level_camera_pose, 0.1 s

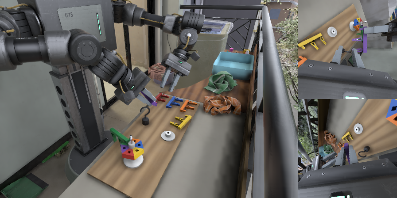R -4 334 522, 59 76 27, -68 65 -33, 12. L 62 335 620, -42 73 -54, -84 -54 -7, 30. Camera 525, -1 53 85, 100 3 0
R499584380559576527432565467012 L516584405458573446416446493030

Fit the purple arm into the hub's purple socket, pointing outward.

R493582373545587521442547434000 L525597404461576449408468523030
